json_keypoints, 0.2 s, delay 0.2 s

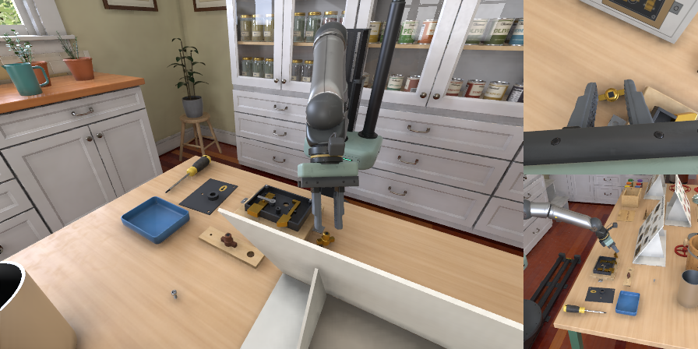R 751 209 60, 45 29 -85, 55 -84 0, 30. Base. Camera 1128 287 397, -73 -45 -52, -52 85 -1
{"arm": {"points": [696.8, 173.7, 161.1, 736.9, 229.4, 59.5, 764.2, 187.7, 59.6]}, "base": [0.0, 0.0, 0.000]}

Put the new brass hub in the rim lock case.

{"arm": {"points": [696.7, 173.9, 148.0, 736.7, 229.5, 46.4, 764.0, 187.8, 46.6]}, "base": [0.0, 0.3, 0.000]}
